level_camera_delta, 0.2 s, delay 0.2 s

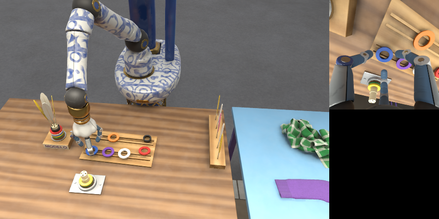R -298 829 660, 0 100 0, 98 0 -18, 59, tips 0 -37 147, 33 19 146, -33 19 147. Base. Camera 885, 0 69 72, 100 -1 0

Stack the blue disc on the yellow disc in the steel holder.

R500527499500500500496t500502499i498499499m503499499 B500500500
